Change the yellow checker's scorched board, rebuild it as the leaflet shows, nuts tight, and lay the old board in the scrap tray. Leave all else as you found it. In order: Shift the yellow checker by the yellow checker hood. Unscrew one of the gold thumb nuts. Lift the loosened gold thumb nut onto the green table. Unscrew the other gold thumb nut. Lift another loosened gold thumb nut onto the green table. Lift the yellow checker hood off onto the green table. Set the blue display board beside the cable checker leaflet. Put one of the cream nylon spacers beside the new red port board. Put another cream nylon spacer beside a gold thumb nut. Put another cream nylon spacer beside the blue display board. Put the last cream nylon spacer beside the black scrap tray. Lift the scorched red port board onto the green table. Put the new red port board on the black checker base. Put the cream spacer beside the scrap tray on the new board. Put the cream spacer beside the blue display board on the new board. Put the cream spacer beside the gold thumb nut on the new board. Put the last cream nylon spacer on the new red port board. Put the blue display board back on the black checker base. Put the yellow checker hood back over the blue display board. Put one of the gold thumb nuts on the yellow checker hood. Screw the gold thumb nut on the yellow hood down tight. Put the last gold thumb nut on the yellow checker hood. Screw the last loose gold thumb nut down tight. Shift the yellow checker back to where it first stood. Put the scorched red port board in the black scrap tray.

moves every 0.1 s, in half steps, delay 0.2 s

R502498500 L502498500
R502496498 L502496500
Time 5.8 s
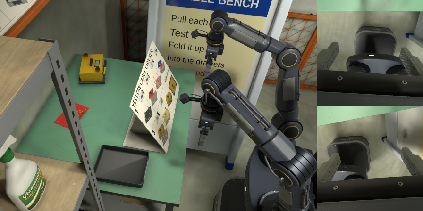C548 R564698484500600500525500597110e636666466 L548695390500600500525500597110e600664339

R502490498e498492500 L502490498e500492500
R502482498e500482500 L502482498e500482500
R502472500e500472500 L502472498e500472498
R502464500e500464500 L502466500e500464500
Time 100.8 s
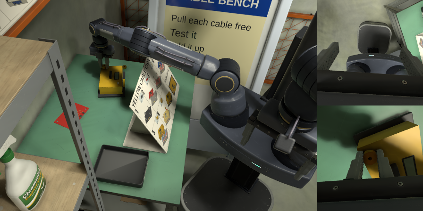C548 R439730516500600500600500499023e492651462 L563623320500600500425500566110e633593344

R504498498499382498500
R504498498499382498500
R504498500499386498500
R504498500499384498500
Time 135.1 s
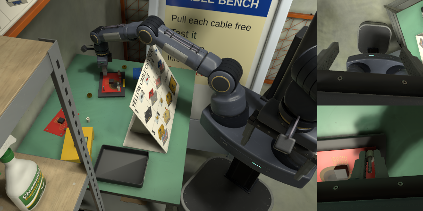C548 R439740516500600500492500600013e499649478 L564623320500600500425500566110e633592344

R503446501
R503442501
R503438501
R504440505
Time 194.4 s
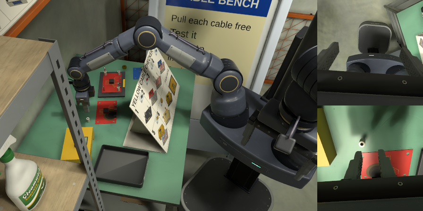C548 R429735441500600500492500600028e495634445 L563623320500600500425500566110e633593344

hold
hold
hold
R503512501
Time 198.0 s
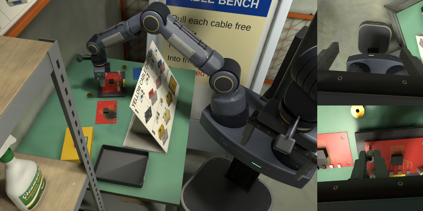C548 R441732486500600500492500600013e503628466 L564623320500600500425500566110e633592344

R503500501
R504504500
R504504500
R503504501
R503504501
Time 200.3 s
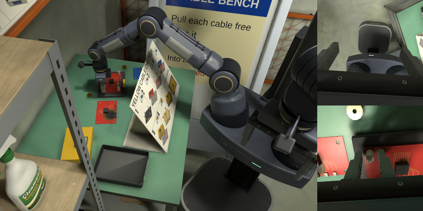C548 R441739486500600500492500600028e501633467 L563623320500600500425500566110e633592344

R504456498500494500540
R504464500500458500500
R503472501500418500500
R504476503500398500500
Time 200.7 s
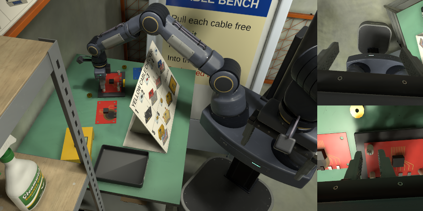C548 R441731486500600500480500598029e503628467 L564623320500600500425500566110e633592344

R506478504500394500500
R510482506500394500500
R514488511500396500500
R518494514500394500500
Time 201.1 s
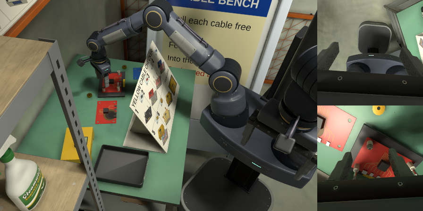C548 R442727487500600500419500558068e507626471 L564623320500600500425500566110e633592344

R521496517500402500500
R530498526500432500500
R542498537500470500500
R560498556500492500500
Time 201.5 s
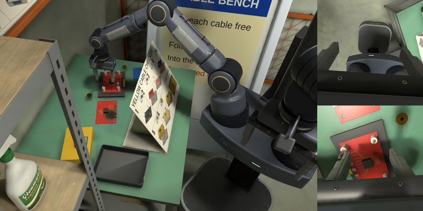C548 R446726490500600500400500496068e510625476 L563623320500600500425500566110e633592344

R575498569
R583496578
R583496578
R584498579
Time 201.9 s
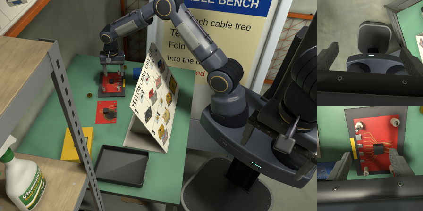C548 R458726502500600500400500493068e518620481 L564623320500600500425500566110e633592344

R583498578
R583500578e541492531
R583502576
R581520572
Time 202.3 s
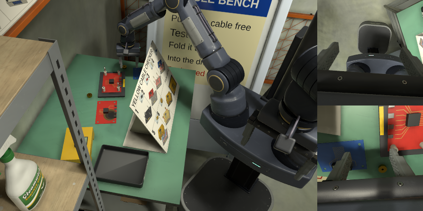C548 R475726518500600500400500493068e527617487 L564623320500600500425500566110e633592344

R569538562
R549550543
R524548522
R509532505
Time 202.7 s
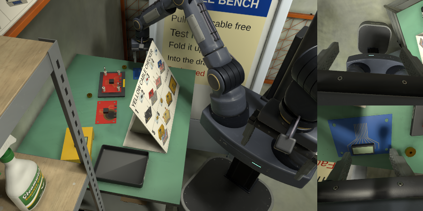C548 R490732532500600500400500493068e532620494 L564623320500600500425500566110e633592344

hold
hold
hold
R502516499
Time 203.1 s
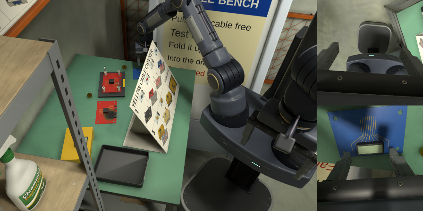C548 R492737534500600500400500493068e531623496 L564623320500600500425500566110e633592344

R502534499
R502542499
R503538501
R503522501
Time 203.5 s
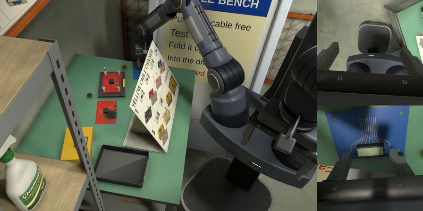C548 R492743534500600500400500493068e530626498 L564623320500600500425500566110e633592344

hold
hold
R502498499500500500460
R500498500500500500460
R500498500500500500460
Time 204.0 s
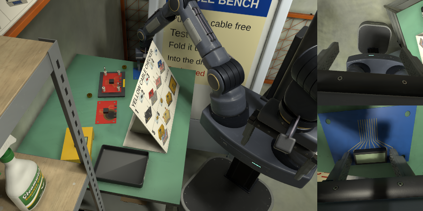C548 R492746534500600500400500493068e529628499 L564623320500600500425500566110e633592344

R502498499500500500460
R502498499500500500490
R502498499500500500490
R502498499500500500490
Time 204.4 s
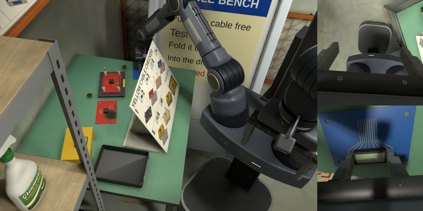C548 R492746534500600500400500493055e529628499 L564623320500600500425500566110e633592344

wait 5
R503488501
R501472502500504500500
R494442510501520502500
R485416520501536502500
R474402530500546500500
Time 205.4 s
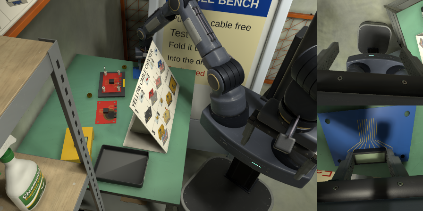C548 R492743534500600500400500496055e530625497 L564623320500600500425500566110e633592344

R467398538499550498500
R463402540498550501500
R460406537500552500500
R446416517500550500500
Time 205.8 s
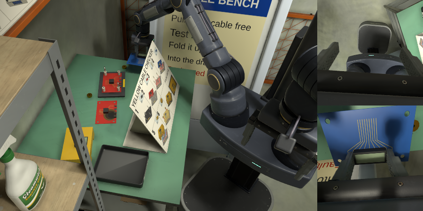C548 R486723541500600500404500529055e529620493 L564623320500600500425500566110e633592344

R430428493500550500500
R422456462500552500500
R421484436500552500500
R433512419500552500500
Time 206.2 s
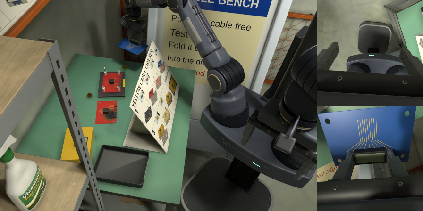C548 R473706543500600500421500561055e524622489 L564623320500600500425500566110e633592344

R444528411500552500500
R466542410500550500500
R478552407501550502500
R487556409501550502500
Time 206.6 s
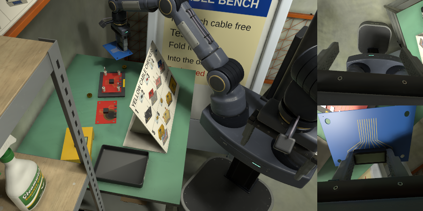C548 R458711523501600500453501588055e517622482 L563623320500600500425500566110e633592344

R493556410498550501500
R496548427498542501500
R497534448500530500500
R501516473500516500500
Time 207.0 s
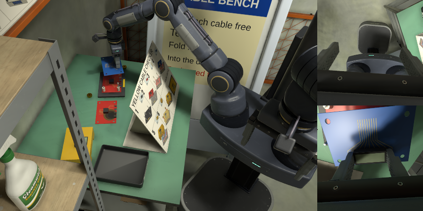C548 R456722507500600500483500598055e513620475 L564623320500600500425500566110e633592344

R502504490
hold
hold
R502500499
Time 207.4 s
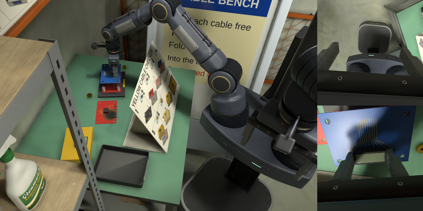C548 R455726502500600500493500600055e512621473 L564623320500600500425500566110e633592344

R502504499
R500504500
R503504501
R503504501
R504504500
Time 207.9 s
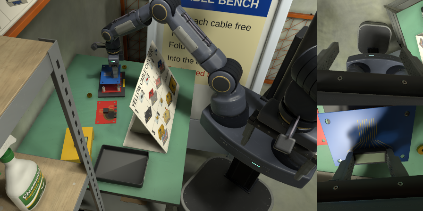C548 R455727502500600500493500600055e511621473 L564623320500600500425500566110e633592344

R503502501
hold
hold
hold
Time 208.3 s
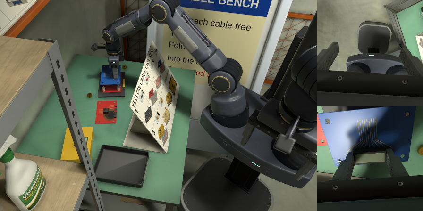C548 R455728502500600500493500600055e511622473 L564623320500600500425500566110e633592344

R502510499
R502522499
R502532499
R503530501
R503520501
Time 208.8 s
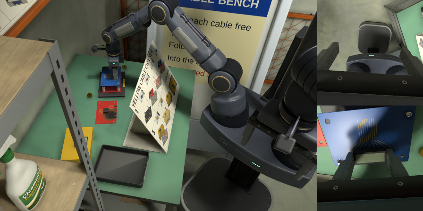C548 R455731502500600500493500600055e510624474 L564623320500600500425500566110e633592344

R503508501500500500513
hold
hold
hold
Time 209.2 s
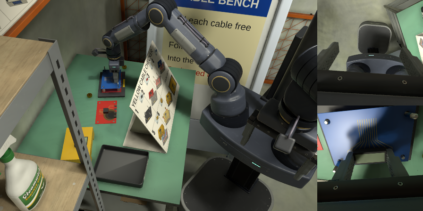C548 R455735502500600500493500600055e509626475 L564623320500600500425500566110e633592344

hold
hold
hold
hold
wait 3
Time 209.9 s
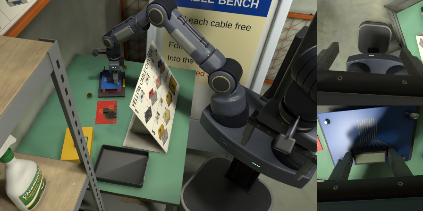C548 R455735502500600500493500600068e509626475 L564623320500600500425500566110e633592344

hold
R502488499
R502478499
R503464501
R502456495500500500496e517478499
R494444469
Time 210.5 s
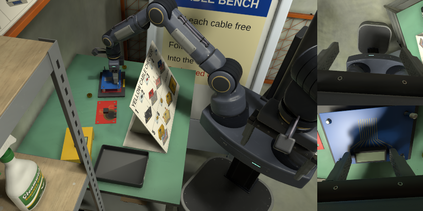C548 R455732502500600500493500600068e510624474 L564623320500600500425500566110e633592344

R486444442
R477460415
R472482400
R472494394
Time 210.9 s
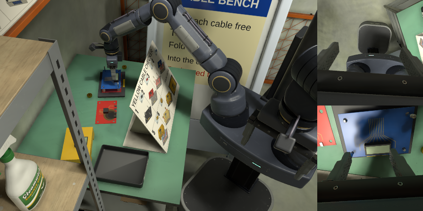C548 R453722494500600500493500600064e512618469 L564623320500600500425500566110e633592344

R473498396
R471498397
R471498397501500502500
R472498394
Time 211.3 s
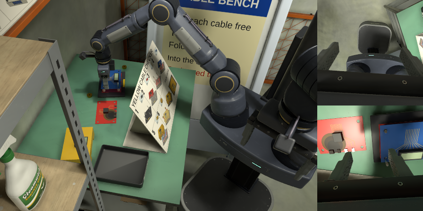C548 R446721469501600500493500600064e509617460 L563623320500600500425500566110e633592344

R473498393
R472498396
R471498397
R472498398
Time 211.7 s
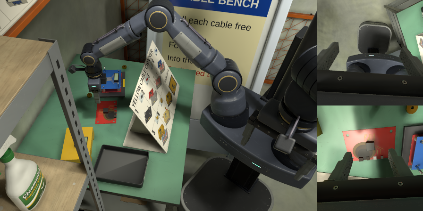C548 R439721447500600500493500600064e505620451 L564623320500600500425500566110e633592344

R473498398
R473498398
R472498394
R473500396
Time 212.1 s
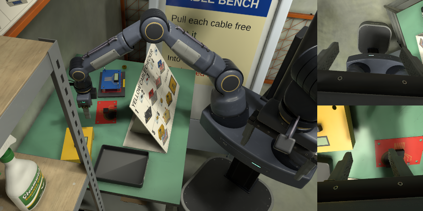C548 R433721428500600500493500600064e500625440 L564623320500600500425500566110e633592344

R473506402
R481514423
R488520452
R495514476
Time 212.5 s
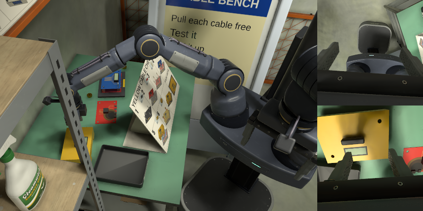C548 R427722407500600500493500600064e495634428 L564623320500600500425500566110e633592344

R500504491
hold
hold
R503516501
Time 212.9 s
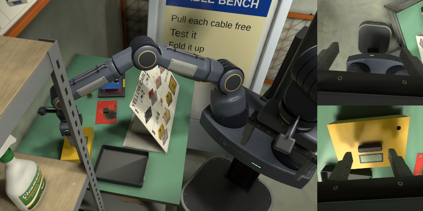C548 R426725402500600500493500600064e494637426 L564623320500600500425500566110e633592344

R503534501
R503542501
R502536499
R504520498
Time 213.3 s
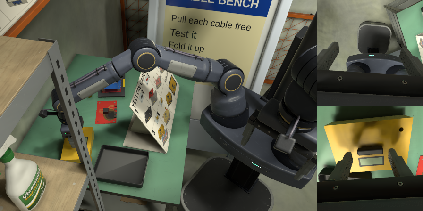C548 R426732402500600500493500600064e493640426 L563623320500600500425500566110e633592344

hold
R503498501
R503498501500500500460
R503498501500500500460
R503496501500500500460
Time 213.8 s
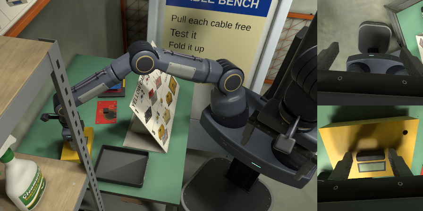C548 R426734402500600500493500600064e493641426 L564623320500600500425500566110e633592344

hold
R503498501500500500460
R504498498500500500490
R504498498500500500490
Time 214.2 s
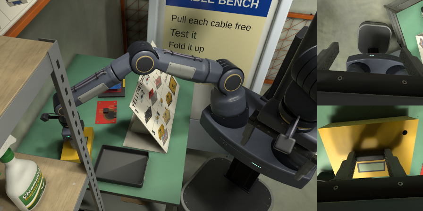C548 R426734402500600500493500600049e493641426 L564623320500600500425500566110e633592344

R502498499500500500490
R503498501
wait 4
R503494501
R503486501
R504458509
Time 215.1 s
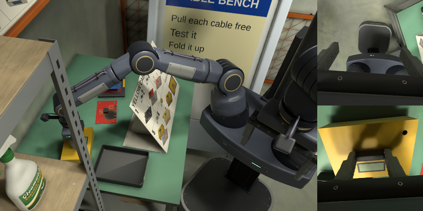C548 R426734402501600500493500600049e493641426 L563623320500600500425500566110e633592344

R508432521
R513424551
R522438578
R525458599500500500500
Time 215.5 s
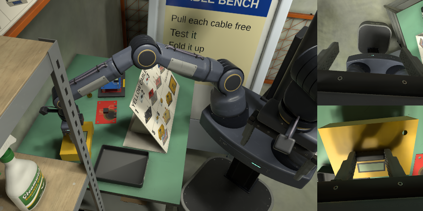C548 R427723407500600500493500600049e496633429 L564623320500600500425500566110e633592344

R527474607
R527482607e521468563
R527484607
R527484607
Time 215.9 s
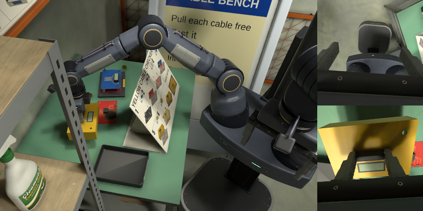C548 R432717429500600500492500600049e501623442 L563623320500600500425500566110e633592344

R527484607
R527482607
R527482609
R527482609
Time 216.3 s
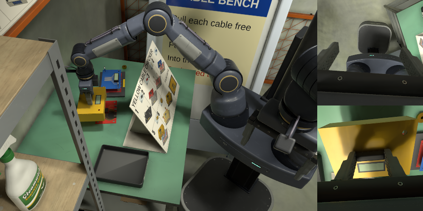C548 R437714451500600500492500600049e506618453 L564623320500600500425500566110e633593344

R527484609
R527484609
R527484607
R527484609502500499500
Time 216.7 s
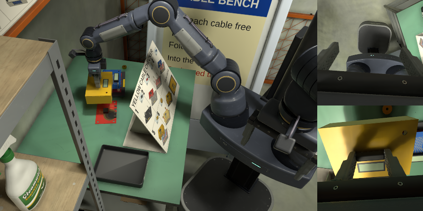C548 R443711477500600500492500600049e510616461 L564623320500600500425500566110e633593344

R526486605
R523498595
R520512579
R513518547
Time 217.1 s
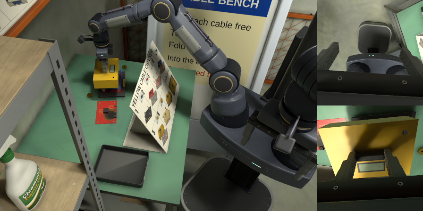C548 R447710498501600500492500600049e512618468 L564623320500600500425500566110e633593344

R506516517
hold
hold
hold
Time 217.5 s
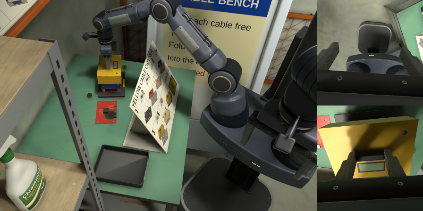C548 R448713501501600501492499600049e512620471 L563623320500600500425500566110e633593344

hold
R503514501
R503530501
R504540500
R503540501
